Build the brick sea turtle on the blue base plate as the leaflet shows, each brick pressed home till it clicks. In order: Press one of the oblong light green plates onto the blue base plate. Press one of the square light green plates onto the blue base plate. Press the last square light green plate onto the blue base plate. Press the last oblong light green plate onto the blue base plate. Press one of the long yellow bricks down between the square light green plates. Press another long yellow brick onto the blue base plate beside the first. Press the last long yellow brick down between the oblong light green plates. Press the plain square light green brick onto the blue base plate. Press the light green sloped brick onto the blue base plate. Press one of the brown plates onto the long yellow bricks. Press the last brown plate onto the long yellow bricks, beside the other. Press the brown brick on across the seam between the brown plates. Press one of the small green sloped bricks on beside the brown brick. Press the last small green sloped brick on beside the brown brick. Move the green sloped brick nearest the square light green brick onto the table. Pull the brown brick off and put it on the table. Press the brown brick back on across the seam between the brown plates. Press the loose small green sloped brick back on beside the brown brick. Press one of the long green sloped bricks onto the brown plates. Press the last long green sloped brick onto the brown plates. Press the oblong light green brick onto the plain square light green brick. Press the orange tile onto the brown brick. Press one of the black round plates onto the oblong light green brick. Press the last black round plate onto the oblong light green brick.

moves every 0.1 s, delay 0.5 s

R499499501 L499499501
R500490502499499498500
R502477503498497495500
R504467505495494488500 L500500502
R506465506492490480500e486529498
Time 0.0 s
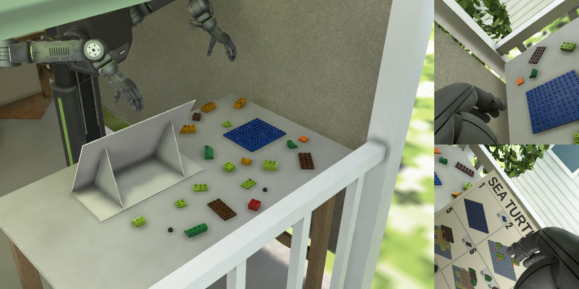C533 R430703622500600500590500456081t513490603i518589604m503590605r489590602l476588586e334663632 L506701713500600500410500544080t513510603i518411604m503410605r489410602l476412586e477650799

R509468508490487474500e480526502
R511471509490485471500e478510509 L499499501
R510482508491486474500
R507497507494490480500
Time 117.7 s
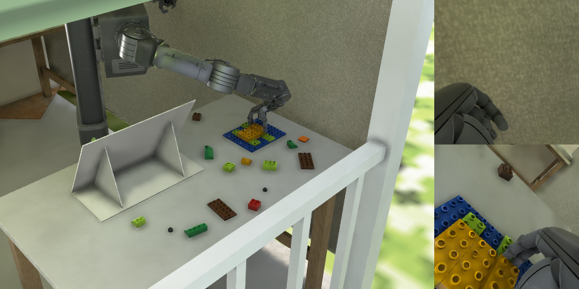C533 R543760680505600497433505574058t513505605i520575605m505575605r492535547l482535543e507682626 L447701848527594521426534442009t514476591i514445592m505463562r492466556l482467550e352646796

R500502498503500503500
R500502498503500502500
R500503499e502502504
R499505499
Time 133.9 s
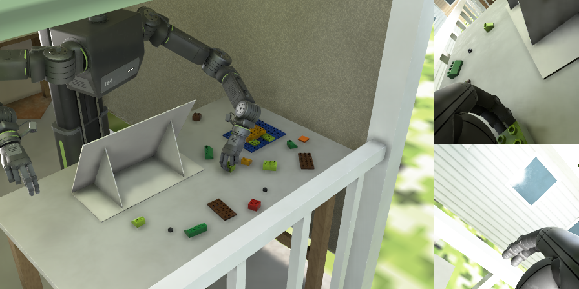C533 R385701507518594472552466422069t513498604i520580606m505580605r492534555l482533550e309654587 L514764620499600500556501583026t512481604i520442605m505442605r492466554l482467549e502704705

hold
Lr500500498l500500498
hold
hold
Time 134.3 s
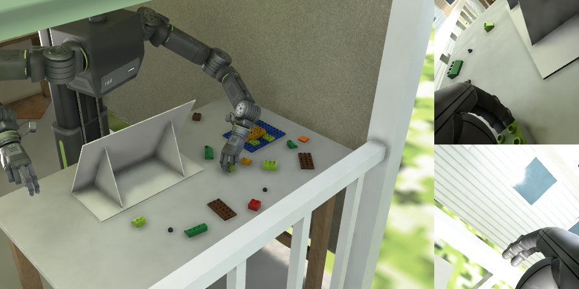C533 R385701507518594472552466422069t513498604i520580606m505580605r492534555l482533550e309654587 L514764620499600500556501583025t513480604i520442605m505442605r492466551l482467547e502704705

L500499502r500499498l500499499
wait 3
L501484503500498500500
L503470508500495500500r499499499l500499499
L511465523500488500500
L519471538500481500500
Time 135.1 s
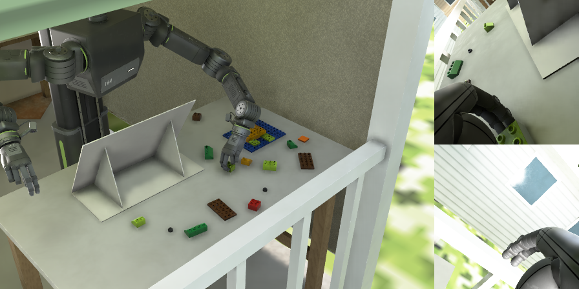C533 R385701507518594472552466422069t513498604i520580606m505580605r492534555l482533550e309654587 L514764620499600500556501583025t513480604i520442605m505442605r492465548l482466544e502704705

L525482548500475500500e497482553
L526491550500472500500e493482552
L525497549500471501500
L524499547500471501500
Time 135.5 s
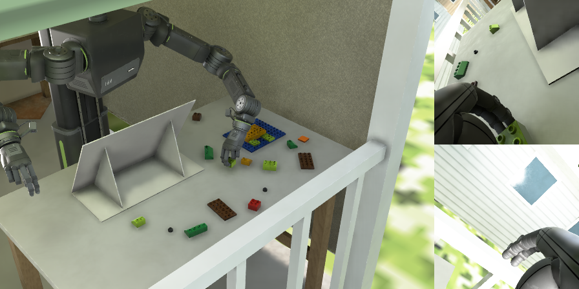C533 R385701507518594472552466422069t513498604i520580606m505580605r492534555l482533550e309654587 L514758622500600500553501585025t513480604i520442605m505442605r492465547l482465543e503702707

L523500545500471500500
L523500544500470500500
L523500545500470500500
L523500545500470500500
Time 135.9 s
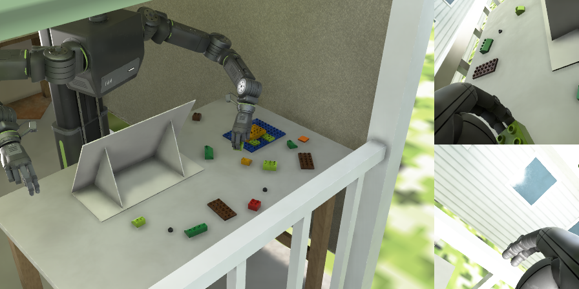C533 R385700507518594471552466422069t513498604i520580606m505580605r492534555l482533550e309654587 L524752640500600499520500598025t513480604i520442605m505442605r491464547l482465543e502695729

L524499547500471500500
L525500548500471500500
L526501550500472500500
L526503550501474499500
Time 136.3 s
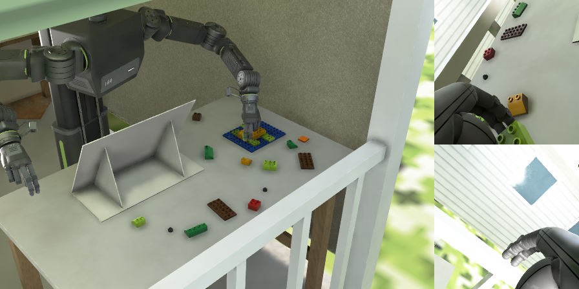C533 R385701507518594472552466422069t513498604i520580606m505580605r492534555l482533550e309654587 L532752656500600499483501599025t513480604i520442605m505442605r491464547l482465543e497689742

L521507541501480499500
L515512529501486500500
L508511516500493500500
L504507509
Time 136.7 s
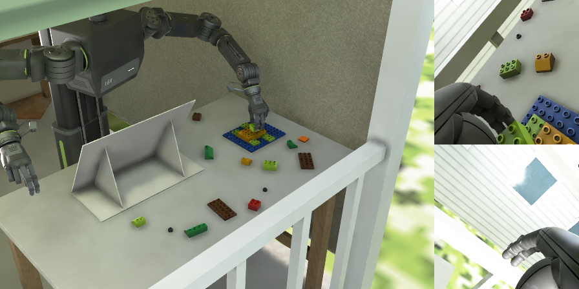C533 R385700507518594471552466422069t513498604i520580606m505580605r492534555l482533550e309654587 L540752670500600499453501589025t513480604i520442605m505442605r491464547l482465543e493685750

hold
hold
hold
L500501501500500499500
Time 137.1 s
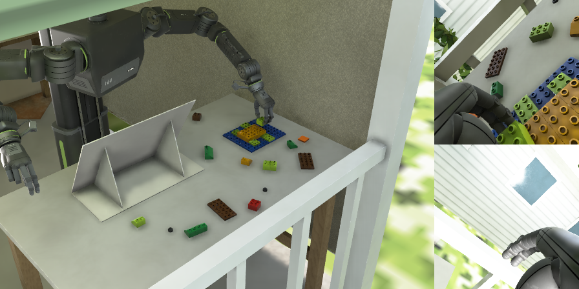C533 R385700507518594471552466422069t513498604i520580606m505580605r492534555l482533550e309654587 L548755684500600500434500575025t513480604i520442605m505442605r491464547l482465543e490681754

L500502502
L500505502
L500507501
L499509500
L499509500
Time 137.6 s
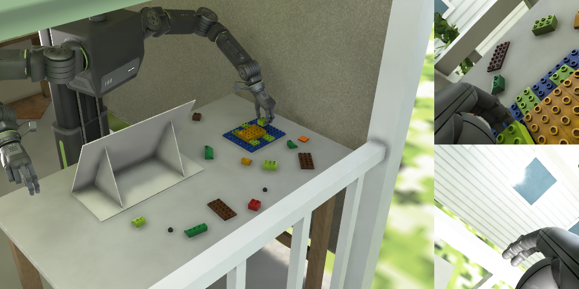C533 R385700507518594471552466422069t513498604i520580606m505580605r492534555l482533550e309654587 L548756685500600500433501574025t513480604i520442605m505442605r491464547l482465543e489681755

L499507500
L500505500
L499503500
L498502499
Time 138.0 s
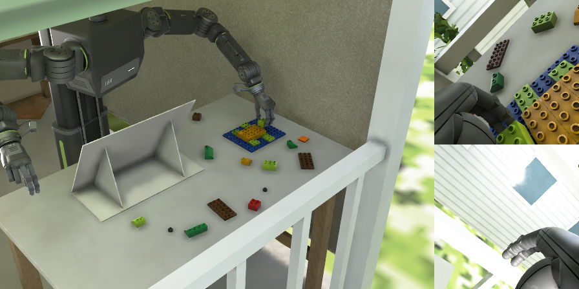C533 R385700507518594471552466422069t513498604i520580606m505580605r492534555l482533550e309654587 L548758686501600500433501574025t513480604i520442605m505442605r491464547l482465543e489682754

L498501499
hold
L498501500
L498502501
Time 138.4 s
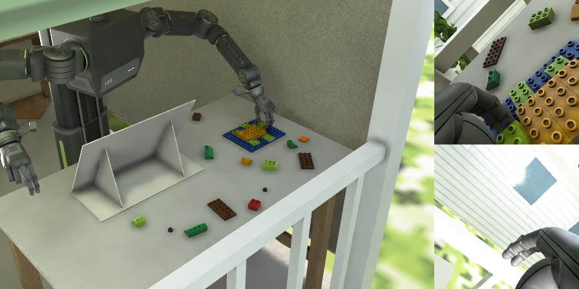C533 R385700507518594471552466422069t513498604i520580606m505580605r492534555l482533550e309654587 L548761685501600500433501574025t513480604i520442605m505442605r491464547l482465543e490683754

L499501500
L501501499
L501501499
L500503500
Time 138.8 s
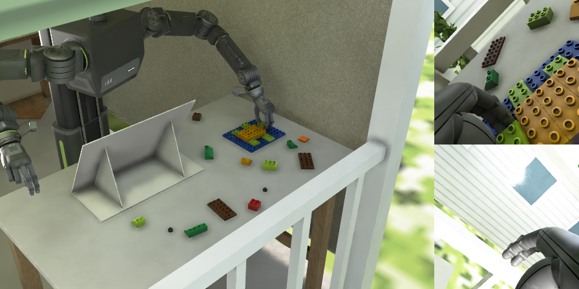C533 R385700507518594471552466422069t513498604i520580606m505580605r492534555l482533550e309654587 L548761685501600500433501574025t513480604i520442605m505442605r491464547l482465543e490684754

L499504501
L499506501
L499508501
L499509501500500500500
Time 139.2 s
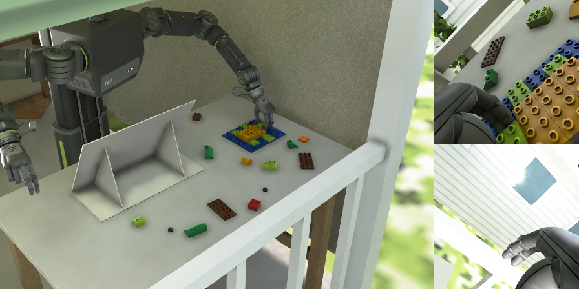C533 R385700507518594471552466422069t513498604i520580606m505580605r492534555l482533550e309654587 L548762685501600500433501574025t513480604i520442605m505442605r491464547l482465543e490684753

hold
hold
hold
L500502501t501485496i499508498m500507498
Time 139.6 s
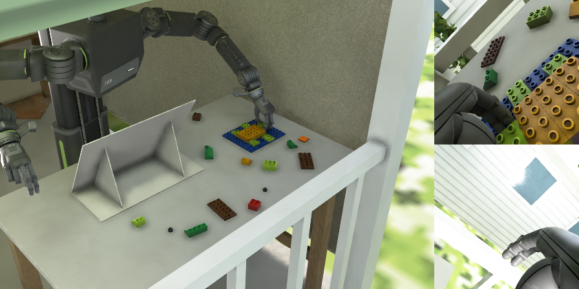C533 R384700507518594471552466422069t513498604i520580606m505580605r492534555l482533550e309654587 L548762685501600499433501574025t513480604i520442605m505442605r491464547l482465543e490684753

L500499501500500500500t501500500i500501500m500501500
L500498501t500501500i500499500m500499500
Lt500501500i500498500m500498500
Lt500501500i500498500m500498500
L499498500t500502500i500497500m500497500
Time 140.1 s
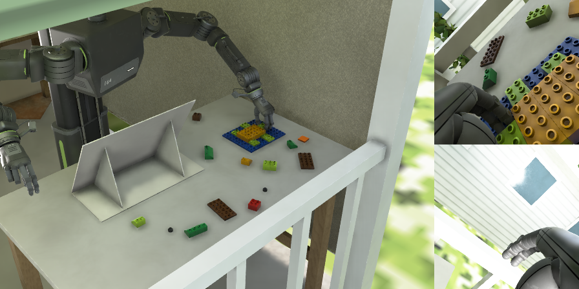C533 R384701507518594471552466422069t513498604i520580606m505580605r492534555l482533550e309654587 L548763685502600499433502574026t512480604i519442605m504442605r491464547l482465543e490685753

L499497500t500505500i500496500m500496500r500500502l500501503
L499495500t500503500i500497500r500501503
L500488500t500501500r500501506l501502505
L500478501t500502500i500498500m501498500r500501505l500501503
L500467501t500504500i500495500m501496500r500500503l500500502
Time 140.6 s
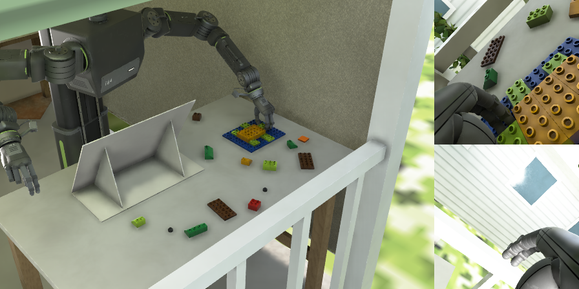C533 R385700507518594471552466422069t513498604i520580606m505580605r492534555l482533550e309654587 L548762685502600499433502574031t513483604i520439605m505439605r491464547l482465543e489684753

L499461500r500500502l500500501
L499463500m500497500r500500502l501500501
L499471500
L499483500l500500501
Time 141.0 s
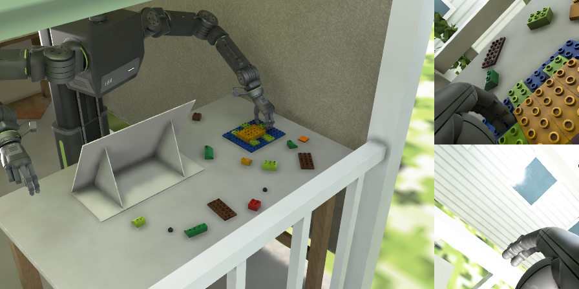C533 R385700507518594471552466422069t513498604i520580606m505580605r492534555l482533550e309654587 L548761685502600499433502574037t513486604i520436606m505436605r491465550l482466546e489684754

Ll500500501
hold
hold
hold
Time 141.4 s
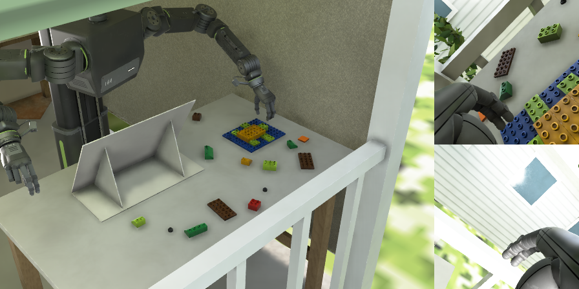C533 R385700507518594471552466422069t513498604i520580606m505580605r492534555l482533550e309654587 L548748685502600499433502574045t512490604i520431606m505432605r491466554l482467548e488678757

hold
hold
hold
hold
B503502495
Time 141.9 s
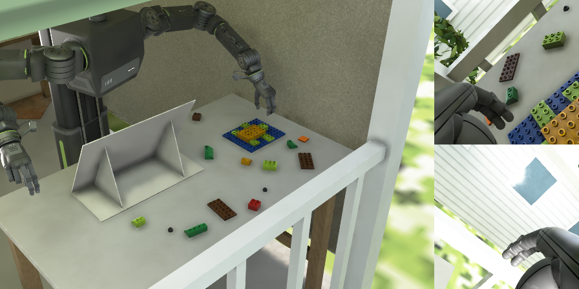C533 R385700507518594471552466422069t513498604i520580606m505580605r492534555l482533550e309654587 L548744685502600499433502574046t513490604i520431606m505431605r491466555l482467550e488676757

B511506482
B521511464
L503502499 B530516449
B535518442
B535518442
B530515450
B521511464
